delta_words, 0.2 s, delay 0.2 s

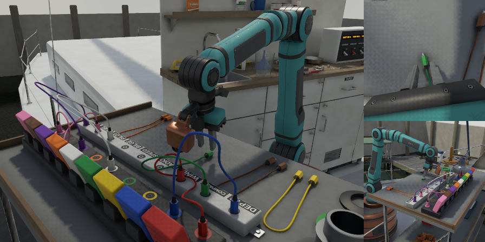R 74 385 786, 13 97 20, 83 0 -56, 28. Camera 436, 0 37 93, 100 0 0

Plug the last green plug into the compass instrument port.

R right 5 down 33 away 7 tipaway 0
